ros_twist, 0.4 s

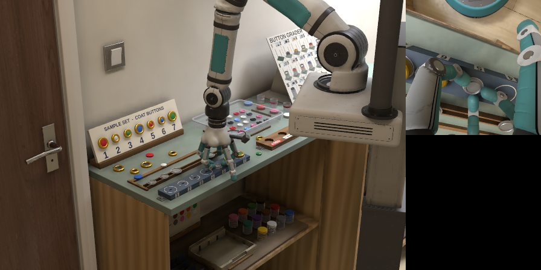R 442 -72 17, 0 0 -100, 87 50 0, 24, tips 0 -20 133, 96 -31 142, 12 16 133, -12 16 132, -96 -32 141. Base. Camera -89 1738 955, 28 -87 -40, -95 -30 -1

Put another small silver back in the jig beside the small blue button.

twist: {linear: {x: 0.000, y: 0.000, z: 0.002}, angular: {x: 0.00, y: 0.00, z: 0.00}}
gripper: {position: 0.026}
thumb: {thumb_x: 0.000, thumb_y: -0.011, thumb_z: 0.006}
index: {index_x: 0.000, index_y: -0.001, index_z: -0.001}
middle: {middle_x: 0.007, middle_y: 0.007, middle_z: 0.003}
ring: {ring_x: -0.005, ring_y: 0.009, ring_z: 0.005}
little: {little_x: -0.001, little_y: -0.002, little_z: -0.002}
cmd_vel: {linear: {x: 0.000, y: 0.000}, angular: {z: 0.000}}
